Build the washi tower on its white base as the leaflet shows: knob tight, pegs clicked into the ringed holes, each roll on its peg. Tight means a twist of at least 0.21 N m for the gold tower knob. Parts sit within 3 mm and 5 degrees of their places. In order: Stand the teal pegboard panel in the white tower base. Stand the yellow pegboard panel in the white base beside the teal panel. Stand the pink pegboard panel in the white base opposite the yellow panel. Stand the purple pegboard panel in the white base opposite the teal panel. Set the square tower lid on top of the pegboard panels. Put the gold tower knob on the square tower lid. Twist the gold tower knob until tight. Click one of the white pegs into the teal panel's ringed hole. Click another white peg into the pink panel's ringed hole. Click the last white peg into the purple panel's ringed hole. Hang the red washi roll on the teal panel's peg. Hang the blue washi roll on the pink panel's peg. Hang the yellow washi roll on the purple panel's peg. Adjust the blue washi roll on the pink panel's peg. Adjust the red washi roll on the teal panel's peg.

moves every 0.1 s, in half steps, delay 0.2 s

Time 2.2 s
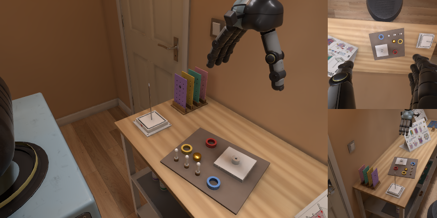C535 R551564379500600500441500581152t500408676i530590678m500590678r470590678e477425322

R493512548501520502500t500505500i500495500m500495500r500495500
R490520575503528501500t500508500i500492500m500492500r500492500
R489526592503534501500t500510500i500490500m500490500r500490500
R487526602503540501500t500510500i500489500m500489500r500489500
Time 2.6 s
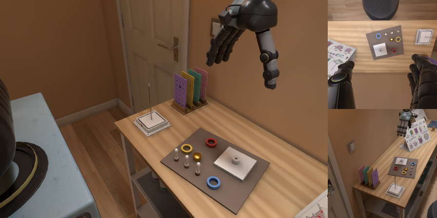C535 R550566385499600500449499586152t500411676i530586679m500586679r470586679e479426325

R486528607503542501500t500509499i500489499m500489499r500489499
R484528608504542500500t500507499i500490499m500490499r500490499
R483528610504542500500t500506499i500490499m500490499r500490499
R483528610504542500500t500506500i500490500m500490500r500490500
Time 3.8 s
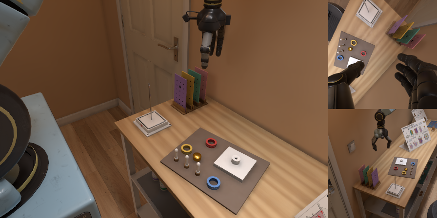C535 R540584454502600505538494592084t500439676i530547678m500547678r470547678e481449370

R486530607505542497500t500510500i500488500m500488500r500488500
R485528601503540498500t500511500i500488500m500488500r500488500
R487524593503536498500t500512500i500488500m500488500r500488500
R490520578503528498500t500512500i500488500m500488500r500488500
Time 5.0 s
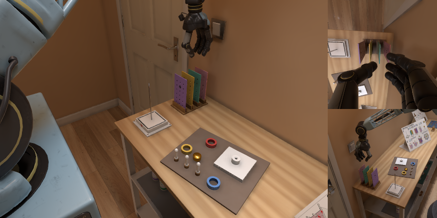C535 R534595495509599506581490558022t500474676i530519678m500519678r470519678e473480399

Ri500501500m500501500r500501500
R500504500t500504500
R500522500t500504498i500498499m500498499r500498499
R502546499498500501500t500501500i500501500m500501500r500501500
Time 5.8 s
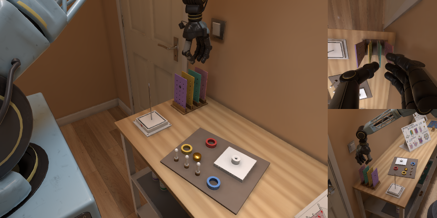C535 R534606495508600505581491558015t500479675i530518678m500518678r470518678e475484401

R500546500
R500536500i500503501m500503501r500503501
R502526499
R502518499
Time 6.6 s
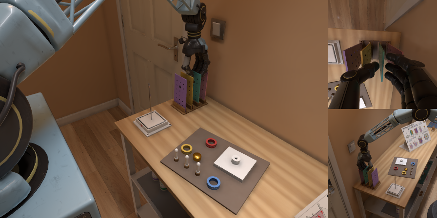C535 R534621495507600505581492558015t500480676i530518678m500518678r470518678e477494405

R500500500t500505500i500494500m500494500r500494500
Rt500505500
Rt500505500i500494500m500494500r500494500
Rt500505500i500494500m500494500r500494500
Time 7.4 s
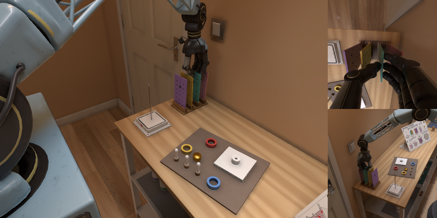C535 R534621495507600505581492558001t500486677i530510679m500510679r470510679e477494405

Rt500524487i500488494m500488494r500488494
Rm500488495r500488495
Rt500522489
R500498500i500488495
R500486500
R502472499e492488498
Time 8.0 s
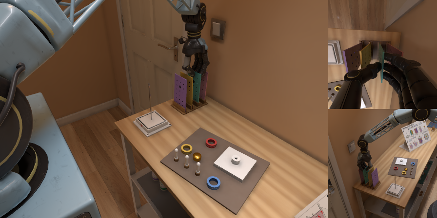C535 R534621495507600505581492558000t500488675i530509677m500509677r470509677e477494405

R502456499
R500440500
R497410499
R499384498
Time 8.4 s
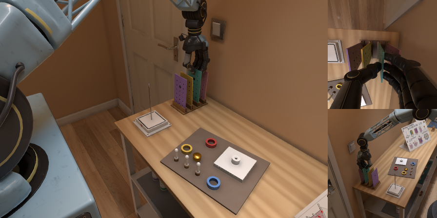C535 R534616495507600505581491558000t500488675i530509677m500509678r470509678e476492405

R499372498
R499372498
R500374500
R497374499
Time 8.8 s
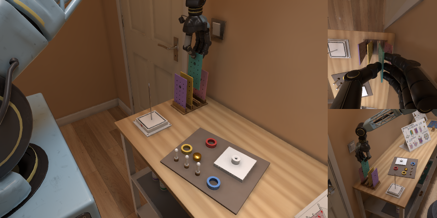C535 R534594495507600505581491558000t500488675i530509677m500509678r470509678e474480399

R483386491498510501500
R465404483498522501500
R440440472500540500500
R421470463500556500500
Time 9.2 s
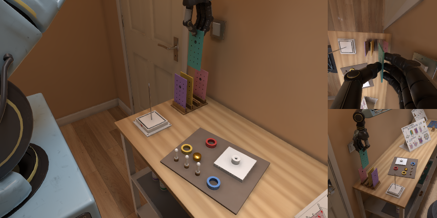C535 R532568494507600505582491556000t500488675i530509677m500509678r470509678e471470394

R410492457500564500500e412448479
R410498457500566500500
R408500456499566498500
R408500456499564498500
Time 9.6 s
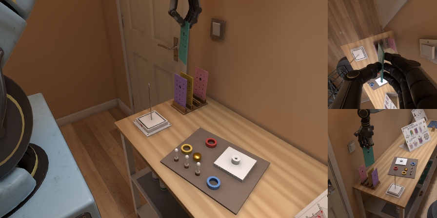C535 R517560487508600503597491522000t500488675i530509677m500509678r470509678e457458388

R406500457499564498500
R406500457499564498500
R406500457499564498500
R406502457499564498500
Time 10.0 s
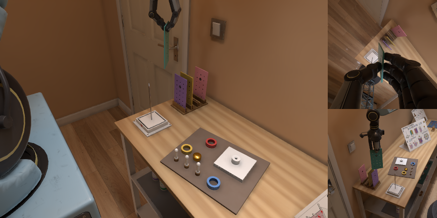C535 R498560478510599499596490474000t500488675i530509677m500509678r470509678e440450383

R412508461497564499500
R422524464497560499500
R441560474498542501500e451516507
R462594483498522501500
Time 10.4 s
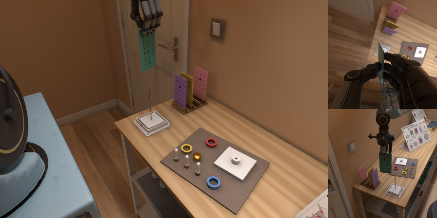C535 R478560469510599495574489433000t500488675i530509677m500509678r470509678e425445377

R483616491
R495622499
R502622499500500500500
R502616496
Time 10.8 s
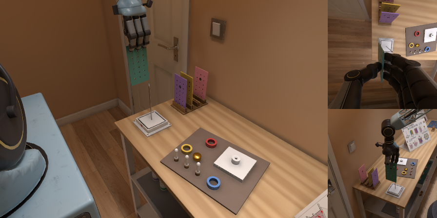C535 R469578464509599492558488419000t500488675i530509677m500509678r470509678e417451381

R505594493
R506570490
R510548490
R508536491
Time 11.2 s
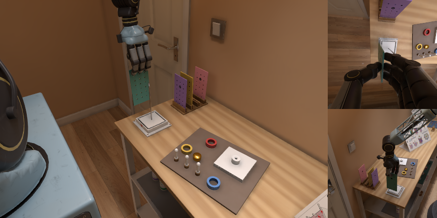C535 R470602464509599491558488419000t500488675i530509677m500509678r470509678e418461391

R505526493
R503516494
hold
hold
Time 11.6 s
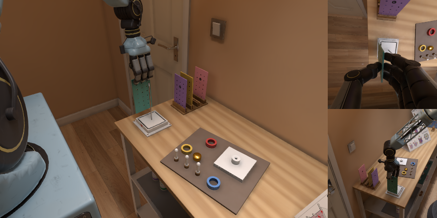C535 R471611462509599491558488419000t500488675i530509677m500509678r470509678e419465394

hold
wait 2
R502500499
R505504497499500498500
R509506495
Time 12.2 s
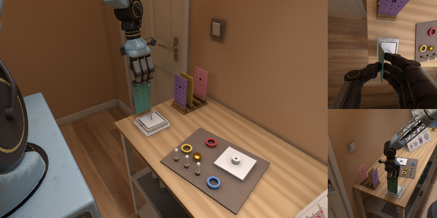C535 R471612461509599492558488419000t500488675i530509677m500509678r470509678e420465394

R509506495497502499500
R508506493497502499500
R505508497
R503510498
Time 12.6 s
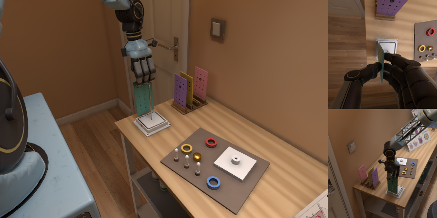C535 R473613461509599490557487419000t500488675i530509677m500509678r470509678e420466395

R502510499
hold
R499504498
R500504500t500521489r500487494
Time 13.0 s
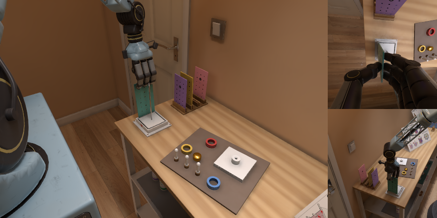C535 R474615460510599490557486419000t500488675i530509677m500509678r470509678e420467396

R500504500
R500504500
R499504498
R500504500
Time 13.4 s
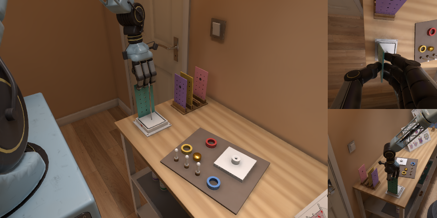C535 R474616460510599490557486419000t500488675i530509677m500509678r470509677e420468397

R500504500
R500506500
R500500500
R502498499
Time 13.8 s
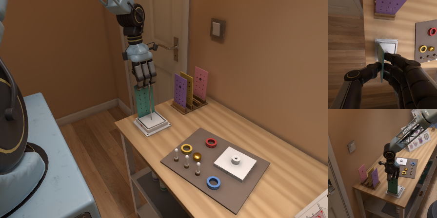C535 R473617460510599490557486419000t500488675i530509677m500509677r470509677e420468397

hold
hold
hold
hold
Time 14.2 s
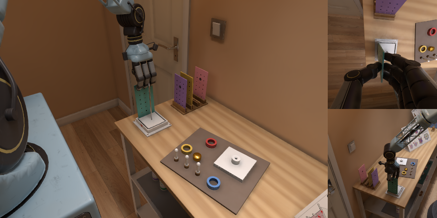C535 R474617460510599490557486419000t500488675i530509677m500509678r470509677e420468397

hold
R497498499
R495498496
R493498495
R494500494
R499504498
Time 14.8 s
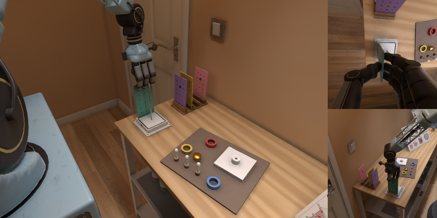C535 R473617460510599490557486419000t500488675i530509677m500509678r470509677e420468397

R503506501498500501500
R505508501498500504500
R506508503497500502500
R507508505494500501500
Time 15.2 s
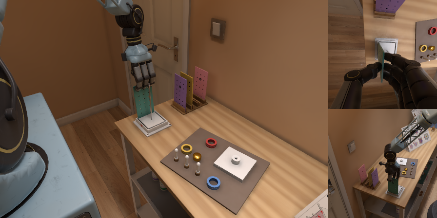C535 R473618460510599490557486419000t500488675i530509677m500509678r470509677e419468397

R503508505493500500500
R502508503494500497500
R500506500495500496500
R499506498
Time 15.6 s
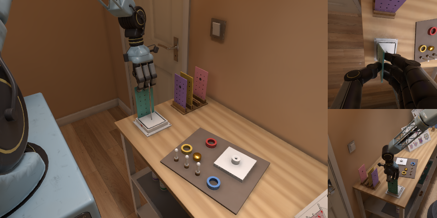C535 R474619461509599486557483420000t500488675i530509677m500509678r470509677e420472399

R500506500499500498500
R502506499
R500504500m500487494
R502506499
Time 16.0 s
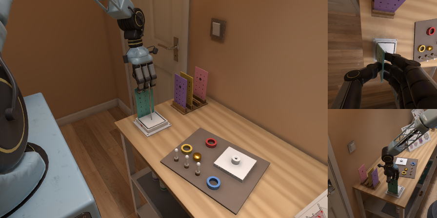C535 R474621461511598484557480420000t500488675i530509677m500509678r470509677e419474401

R502508499
R502510499
R500500500
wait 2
R502500499
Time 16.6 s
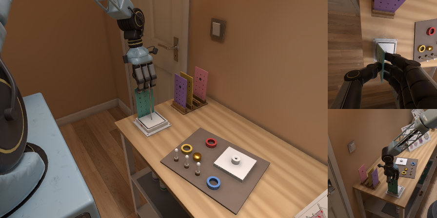C535 R474621461511598484557480420000t500488675i530509677m500509677r470509677e419474401

hold
hold
R502502499
R502504499
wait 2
R498504501496500498500t500510496i500494498m500493498r500493498
R499504503493500495500t500500499i500499500m500499500r500499500
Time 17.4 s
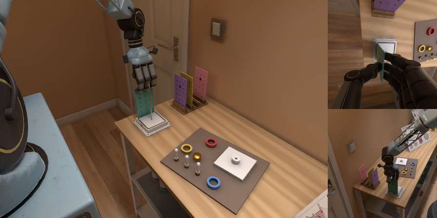C535 R474621461511598484557480420000t500488674i530509677m500509677r470509677e419474401

R498504504492500493500t500499500i500501500m500501500r500501500
R498504504493500495500
R497498502t500499500i500501500m500501500r500501500
R500492500497500499500i500501500m500501500
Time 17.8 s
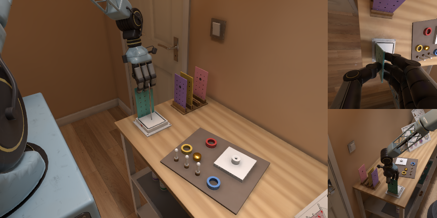C535 R473621461515597480556475421001t500486675i530511678m500511678r470511678e416477402

R500492500t500496499i500504499m500504499r500504499
Rt500496499
R500498500t500497500i500503500m500503500
Rt500499500i500502500m500502500r500502500
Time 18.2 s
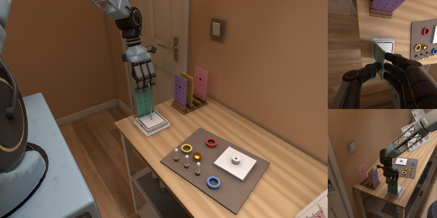C535 R473620462515596478556473422005t500484674i530513677m500513678r470513678e415478402

Rt500499501i500502501m500502501r500502501
hold
hold
R500486500t500498501i500503500m500503500r500502500
R500472500t500498501r500502500
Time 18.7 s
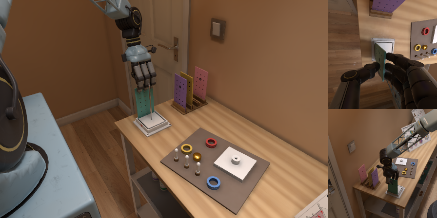C535 R473620462515596478556473422011t500482675i530516678m500516678r470516678e415478402

R500452500i500502500m500502500
R500438500
R510420506500492500500
R523412512501482502500t500499500
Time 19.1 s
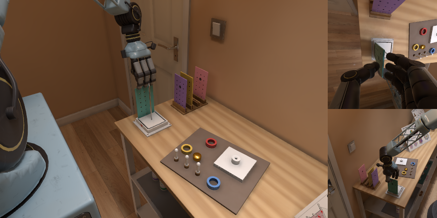C535 R473614462515596478556473422015t500480676i530518678m500518678r470518678e415475400

R548436523502464503500
R569472532503446505500
R580496539504438507500
R583500540506436506500
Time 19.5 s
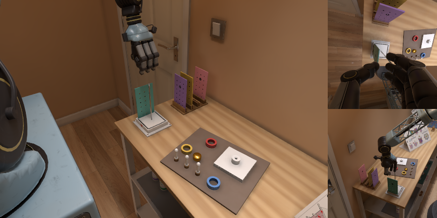C535 R478598465517597482567475430016t500480676i530518678m500518678r470518678e419466395

R583498540506436506500
R582498538504436507500
R583498540502436508500
R585500539502436508500
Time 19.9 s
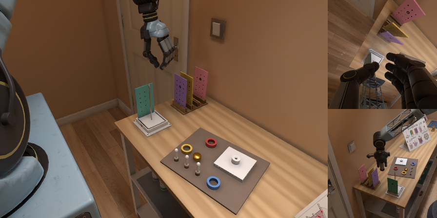C535 R495598473518598492593480468016t500479676i530518678m500518678r470518678e435465396

R583498540502436508500
R583502540501436509500
R571512535501442509500
R556526525501450506500
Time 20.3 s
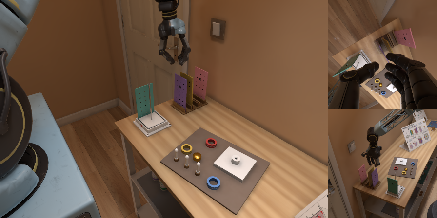C535 R513598482514599500598486514016t500479676i530518678m500518678r470518678e455467396

R530540515500460504500
R511548507500470504500
R503544501501482502500
R502528499501490502500
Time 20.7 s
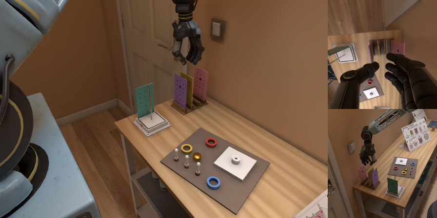C535 R524603488508600503586491549016t500479676i530518678m500518678r470518678e471475397

R499512498501494502500
hold
hold
hold
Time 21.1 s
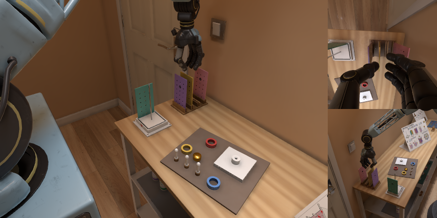C535 R525609488506600504581493558016t500479676i530518678m500518678r470518678e475479398

R499500498
hold
R496510498501500497500
R492526493505500493500
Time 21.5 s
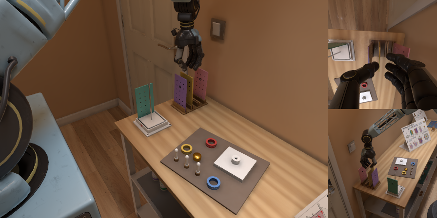C535 R524610488506600504581493558016t500479676i530518678m500518678r470518678e475478398

R489536493505502493500
R492532493
R496528498501500497500
R499526498
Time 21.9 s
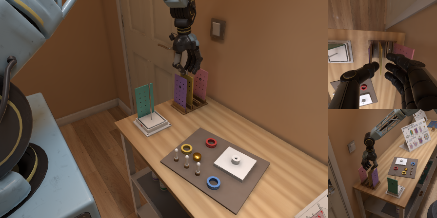C535 R523615487510599507581488557016t500479676i530518678m500518678r470518678e472478399

R500522500
R502518499
R502512499
hold
